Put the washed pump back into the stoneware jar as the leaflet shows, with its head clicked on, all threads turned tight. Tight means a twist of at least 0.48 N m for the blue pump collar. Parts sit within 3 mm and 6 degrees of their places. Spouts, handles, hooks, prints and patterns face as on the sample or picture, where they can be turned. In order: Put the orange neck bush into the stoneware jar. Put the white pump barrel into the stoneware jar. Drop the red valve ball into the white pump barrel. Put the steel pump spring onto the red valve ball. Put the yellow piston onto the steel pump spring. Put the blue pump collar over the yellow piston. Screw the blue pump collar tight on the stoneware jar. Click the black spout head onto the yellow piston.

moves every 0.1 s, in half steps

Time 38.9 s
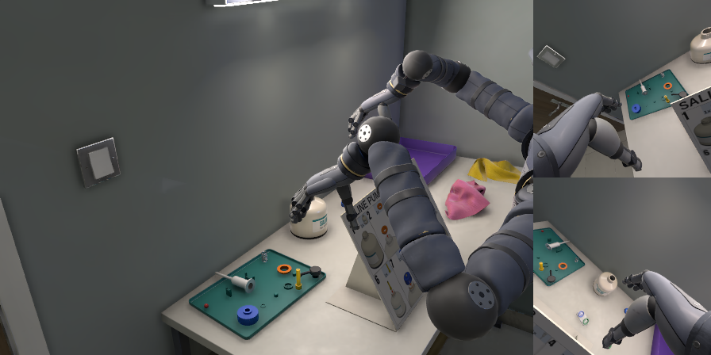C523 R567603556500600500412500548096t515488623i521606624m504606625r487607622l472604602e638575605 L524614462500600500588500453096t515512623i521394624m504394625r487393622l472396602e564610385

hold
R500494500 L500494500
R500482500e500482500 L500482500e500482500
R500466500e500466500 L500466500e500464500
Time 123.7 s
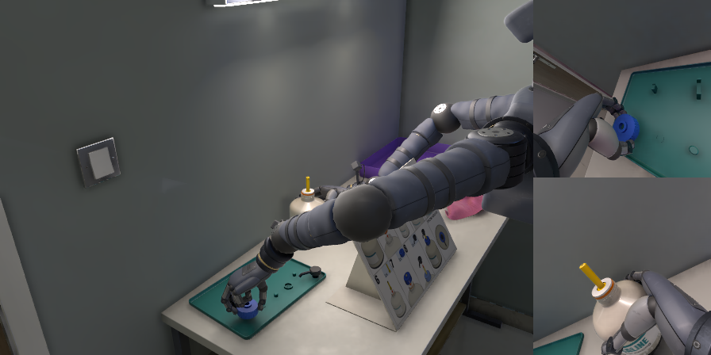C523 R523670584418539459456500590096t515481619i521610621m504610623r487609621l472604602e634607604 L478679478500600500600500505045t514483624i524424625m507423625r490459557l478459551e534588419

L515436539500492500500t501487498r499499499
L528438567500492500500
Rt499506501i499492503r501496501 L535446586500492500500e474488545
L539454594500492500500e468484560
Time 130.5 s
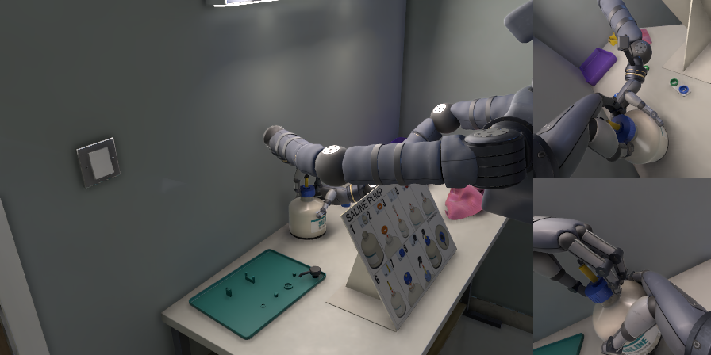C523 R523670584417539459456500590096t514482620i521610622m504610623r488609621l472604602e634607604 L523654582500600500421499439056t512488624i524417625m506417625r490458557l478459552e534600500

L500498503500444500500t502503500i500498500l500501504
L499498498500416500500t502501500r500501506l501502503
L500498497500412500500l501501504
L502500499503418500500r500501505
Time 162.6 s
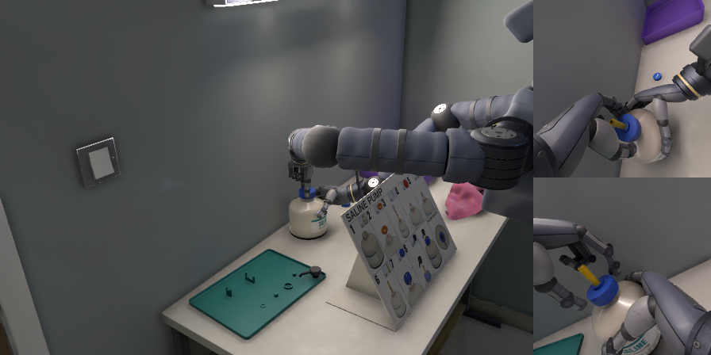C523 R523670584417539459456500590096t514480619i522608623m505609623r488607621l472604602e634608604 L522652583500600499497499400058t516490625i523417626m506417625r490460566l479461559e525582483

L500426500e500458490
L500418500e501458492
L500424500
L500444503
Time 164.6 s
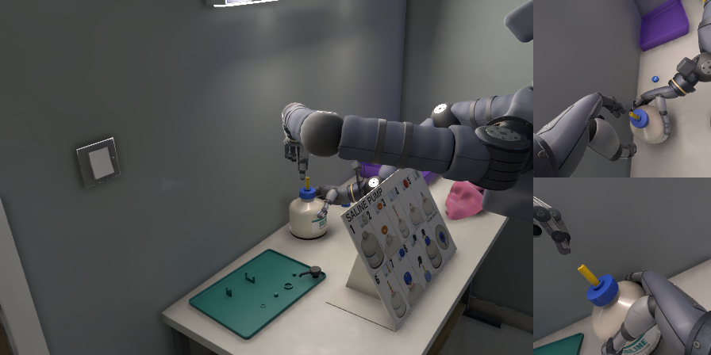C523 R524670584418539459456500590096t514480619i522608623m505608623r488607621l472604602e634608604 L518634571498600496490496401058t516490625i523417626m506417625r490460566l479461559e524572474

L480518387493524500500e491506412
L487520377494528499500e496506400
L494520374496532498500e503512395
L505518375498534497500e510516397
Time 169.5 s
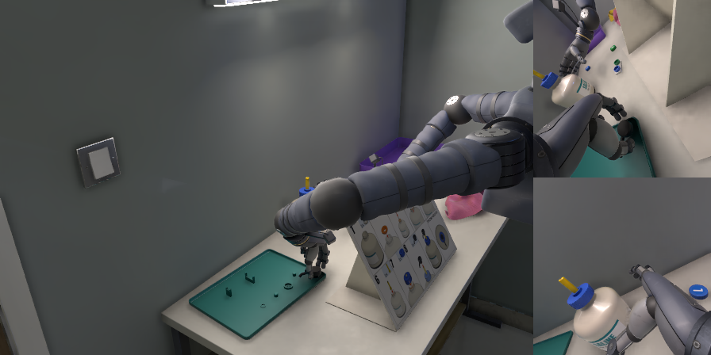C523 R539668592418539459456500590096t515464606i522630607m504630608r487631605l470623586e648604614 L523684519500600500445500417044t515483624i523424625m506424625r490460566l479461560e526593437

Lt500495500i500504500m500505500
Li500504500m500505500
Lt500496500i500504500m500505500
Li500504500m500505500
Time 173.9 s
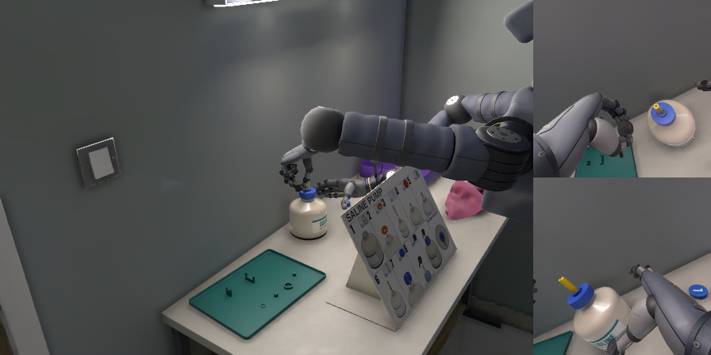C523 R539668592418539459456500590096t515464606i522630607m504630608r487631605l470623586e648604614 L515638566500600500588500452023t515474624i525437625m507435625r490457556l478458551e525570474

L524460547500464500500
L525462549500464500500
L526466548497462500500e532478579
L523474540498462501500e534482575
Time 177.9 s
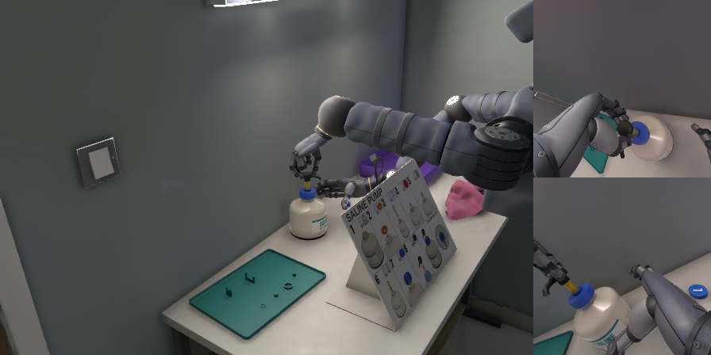C523 R539668592418539459456500590096t515464606i522630607m504630608r487631605l470623586e648604613 L522639582503600500600497504023t517474624i524437624m505436624r490457556l478458551e536572505

L500500500
hold
hold
L502500499500504500500
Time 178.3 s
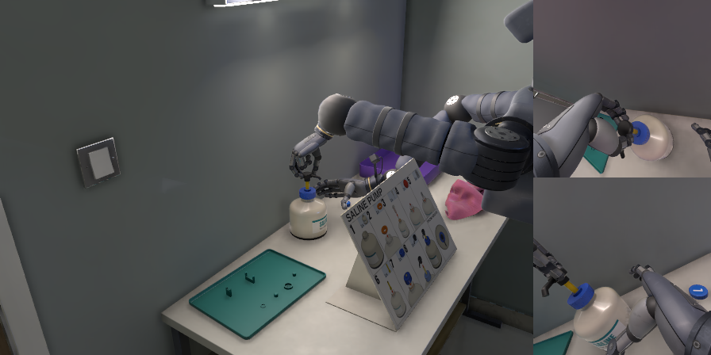C523 R539668592418539459456500590096t515464606i522630607m504630608r487631605l470623586e648604614 L522639582503600500600497504023t517474624i524437625m505436624r490457556l478458551e537571505

L502500499500508500500
L500500500500506500500
Lt502465485i497517494m500516493
hold
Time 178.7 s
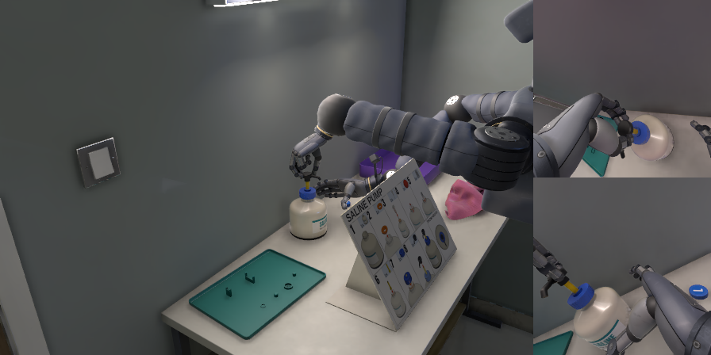C523 R539668592418539459456500590096t515464606i522630607m504630608r487631605l470623586e648604614 L522639582503600499600497500023t517474624i524436625m506436624r490457556l478458551e536571504

hold
hold
Lt501482495i498509498m500509497
Lt500501500i500501500m500501500
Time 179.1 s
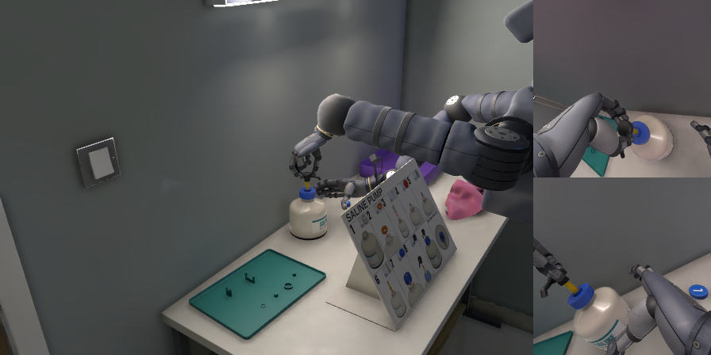C523 R539668592418539459456500590096t515464606i522630607m504630608r487631605l470623586e648604614 L522639582503600499600497500024t517475624i524436625m506436625r490457556l478458551e536571504

Lt500502500i500499500m500499500
Lt500502500i500497500m500497500
Lt500502500i500496500m500496500
Lt500506500i500491500m500491500r500501502l500501501
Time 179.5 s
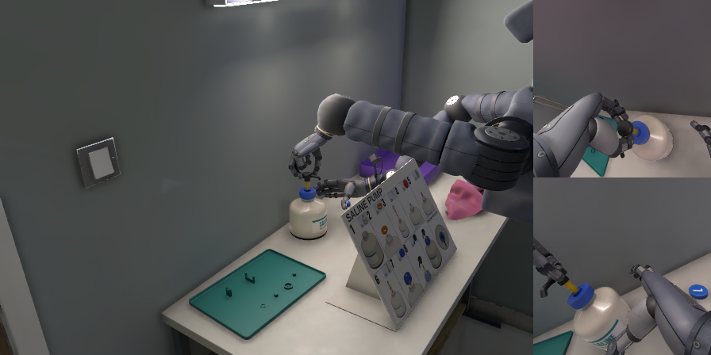C523 R539668592418539459456500590096t515464606i522630607m504630608r487631605l470623586e648604614 L522639582503600499600497500031t517478624i524432625m506432625r490457556l478458551e536571504

Lt499507500i500491500m500490500r500503503l501503503
Lt499505500m500493500r500501505l500501504
Lt499502500r500501503l500501503
Lt499500500i500499500r500499505l500499504
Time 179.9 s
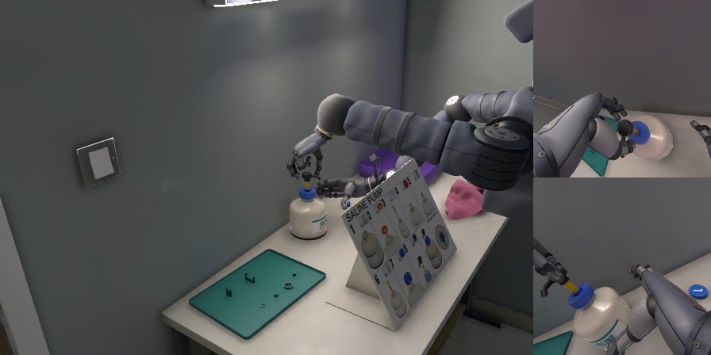C523 R539668592418539459456500590096t515464606i522630607m504630608r487631605l470623586e648604614 L522639582503600499600497500045t516484624i524424625m506424625r490459561l478460555e536571504

L500494500r500501505l501501504
L500484500r500501505l501501504
L500468500
L502452499
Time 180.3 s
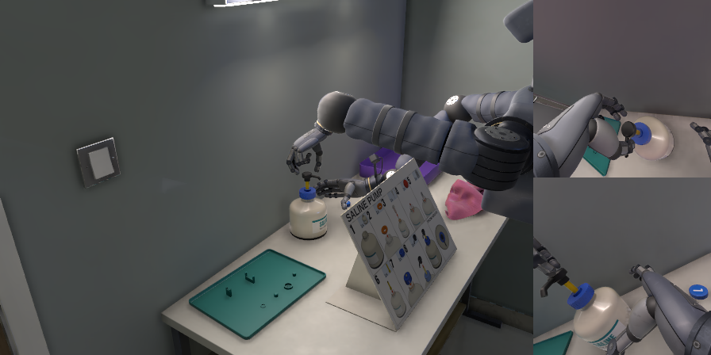C523 R539668592418539459456500590096t515464606i522630607m504630608r487631605l470623586e648604614 L522634582503600499600497500045t515484624i524424625m506424625r490460566l479461559e536570504

L502444499
L499442498e504468492
L499454498e505472496
L500468500
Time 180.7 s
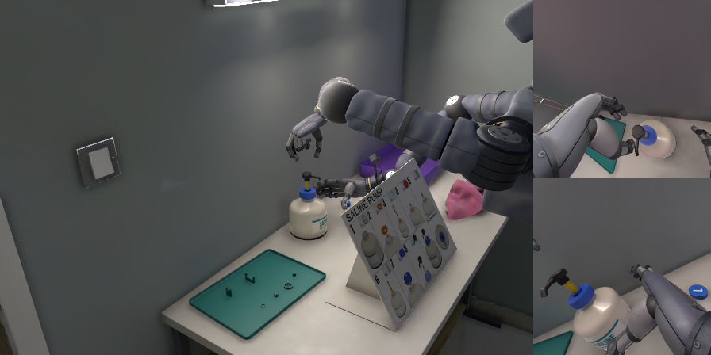C523 R539668592418539459456500590096t515464606i522630607m504630608r487631605l470623586e648604614 L522623582503600500600497500045t515484624i524424625m506424625r490460566l479461559e537564503

L500484500
L500494500
hold
hold
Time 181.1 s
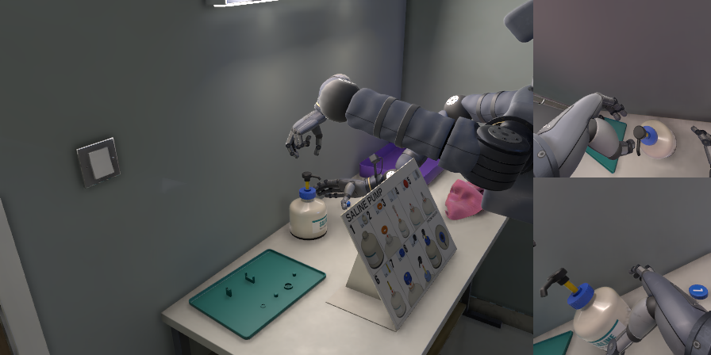C523 R539668592418539459456500590096t515464606i522630607m504630608r487631605l470623586e648604613 L522622582503600499600497500045t515484624i524424625m506424625r490460566l479461559e537563503

hold
hold
L500500500
hold
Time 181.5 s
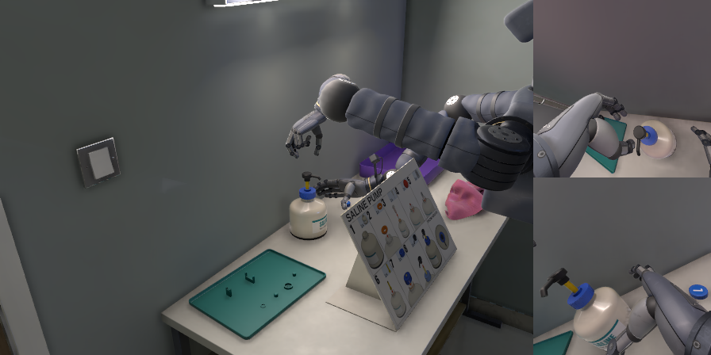C523 R539668592418539459456500590096t515464606i522630607m504630608r487631605l470623586e648604613 L522622582503600499600497500045t515484624i524424625m506424625r490460566l479461559e537563503

hold
hold
hold
hold
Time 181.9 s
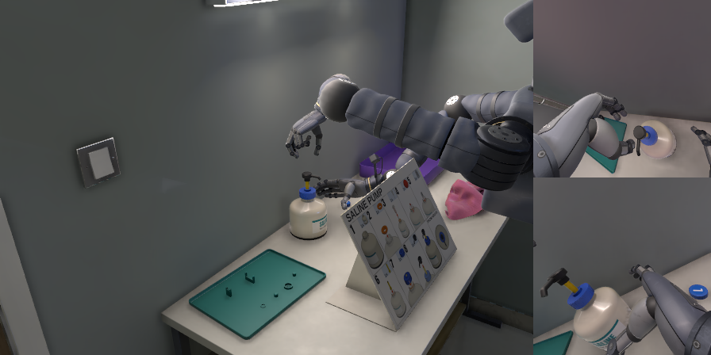C523 R539668592418539459456500590096t515464606i522630607m504630608r487631605l470623586e648604613 L522622582503600499600497500045t515484624i524424625m506424625r490460566l479461559e537563503

done
